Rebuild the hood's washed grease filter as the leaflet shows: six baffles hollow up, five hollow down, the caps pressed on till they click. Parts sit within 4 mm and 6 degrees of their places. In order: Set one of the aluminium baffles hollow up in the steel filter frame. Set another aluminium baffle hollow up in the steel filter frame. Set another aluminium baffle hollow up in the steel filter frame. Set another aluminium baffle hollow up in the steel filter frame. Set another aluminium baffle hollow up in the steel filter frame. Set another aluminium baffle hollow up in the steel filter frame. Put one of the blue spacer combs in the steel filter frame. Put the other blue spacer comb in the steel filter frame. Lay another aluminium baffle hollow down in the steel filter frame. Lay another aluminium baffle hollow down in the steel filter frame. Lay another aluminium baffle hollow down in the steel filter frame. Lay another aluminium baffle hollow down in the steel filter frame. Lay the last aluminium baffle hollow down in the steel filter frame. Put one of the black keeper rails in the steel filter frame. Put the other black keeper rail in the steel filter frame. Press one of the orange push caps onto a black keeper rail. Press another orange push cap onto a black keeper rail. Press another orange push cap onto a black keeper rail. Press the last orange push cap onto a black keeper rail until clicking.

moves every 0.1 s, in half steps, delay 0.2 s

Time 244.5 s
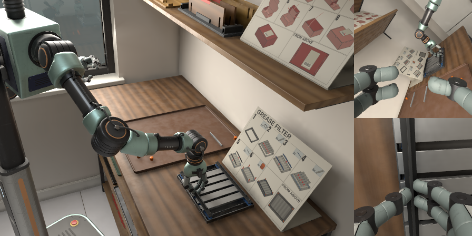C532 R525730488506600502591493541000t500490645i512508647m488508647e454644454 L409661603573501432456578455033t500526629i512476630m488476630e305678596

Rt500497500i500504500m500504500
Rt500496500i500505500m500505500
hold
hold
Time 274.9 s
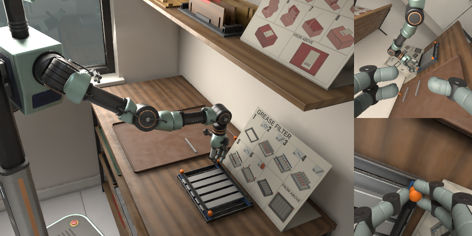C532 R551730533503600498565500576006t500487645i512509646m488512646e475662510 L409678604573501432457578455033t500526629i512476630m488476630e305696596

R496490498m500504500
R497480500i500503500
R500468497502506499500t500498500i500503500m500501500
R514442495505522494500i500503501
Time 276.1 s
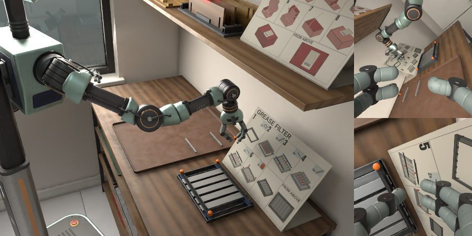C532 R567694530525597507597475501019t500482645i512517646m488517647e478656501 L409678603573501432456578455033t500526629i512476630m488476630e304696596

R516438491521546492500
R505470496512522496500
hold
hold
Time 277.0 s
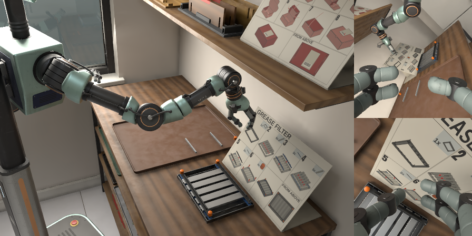C532 R573678528538592512585470457019t500482645i512518646m488517647e480651496 L409678604574501432457578455033t500526629i512476630m488476630e304696595

B483481536
B479475546
B475471555
B472468563
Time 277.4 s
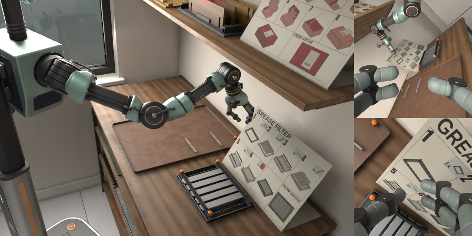C532 R573678538537592515588470464019t500482645i512518646m488517647e483651497 L403678600579501438461578451033t500526629i512476630m488476630e300696586

B469463571
B467460577
B465458580
B465457581
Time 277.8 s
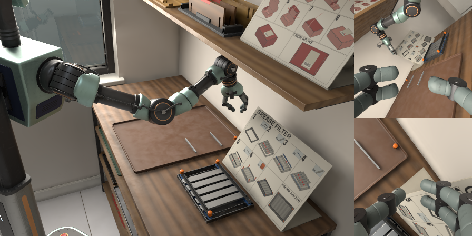C532 R570678561533592521594470481019t500482645i512518646m488517647e489651504 L391678590589501454471578445033t500526629i512476630m488476630e294696558

B464456583
B465457582
B466459579
B467460576
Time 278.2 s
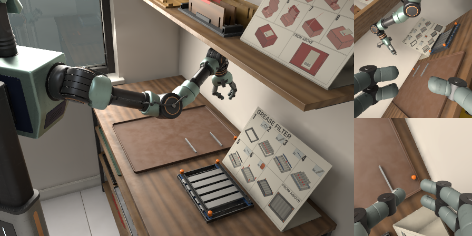C532 R560678588527592529595471504019t500482645i512518646m488517647e495651514 L380678573597501477484578439033t500526629i512476630m488476630e293696520

B469463571
B472467564
B475471556
B479476547
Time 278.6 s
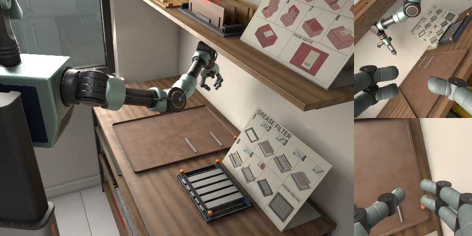C532 R546678610520592534592471524019t500482645i512518646m488517647e498651524 L373678558600501498498578437033t500526629i512476630m488476630e299696486

B484482536
B488487527
B493493515
hold
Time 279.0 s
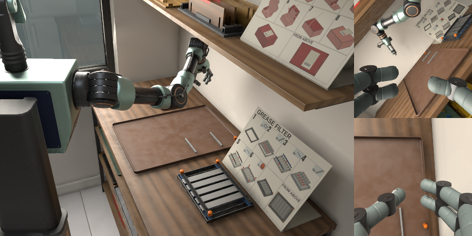C532 R536678622516592536589471536019t500482645i512518646m488517647e499651531 L371678547599502511506578438033t500526629i512476630m488476630e308696465

hold
hold
hold
hold
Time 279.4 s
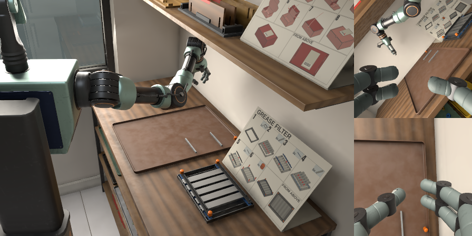C532 R534678624515592536588470538019t500482645i512518646m488517647e499651532 L371678546599501513507578438033t500526629i512476630m488476630e309696461

hold
R499502498 L499504498
R497514497e497516503 L497516497e500518502
R497528497e497532503 L496530499e500534502
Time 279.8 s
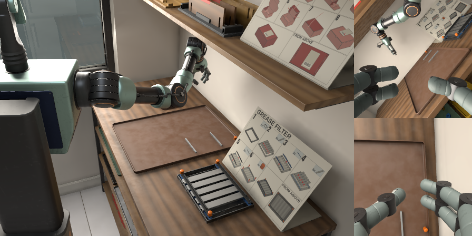C532 R534678624515592536588470538019t500482645i512518646m488517647e499651532 L371678546599502513507578438033t500526629i512476630m488476630e310696461

R497542497e498544501 L498542500e500544502
R499548498e498546500 L499550498e504544501
R499550498e498546500 L499550496e504544499
R499542498e498542501 L499544498e502544500
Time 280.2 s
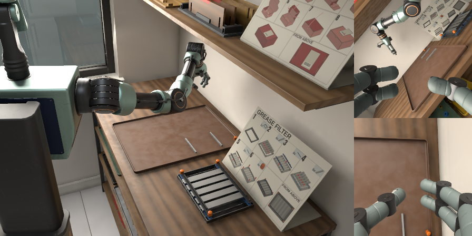C532 R534686624515592536588471538019t500482645i512518646m488517647e499657532 L371686546599501513507578438033t500526629i512476630m488476630e310701461

R499538498e497542503 L499540498e501544502
R499538498e498542501 L499540498e499544504
R497542497e498544501 L499542498e501544502
R499540498e498542501 L499542498e500542502
